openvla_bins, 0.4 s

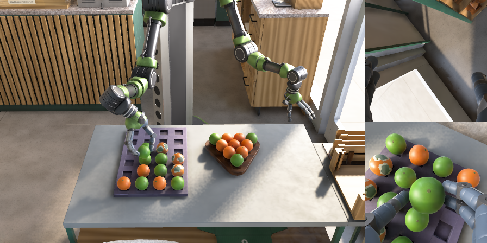R -152 111 1388, 24 97 3, -85 22 -47, 45, tips 0 -31 145, 12 31 147, -12 31 147. L 609 -17 1848, 36 92 12, -50 8 86, 126, tips 0 75 145, 12 -74 147, -12 -74 147. Camera 1781, -1 -81 -59

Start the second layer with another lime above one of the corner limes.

201 104 140 142 129 131 61 128 128 128 128 128 128 128 128 128 128 128 128 128 128 128 255 128 128 128 128 128 128 128 128 128
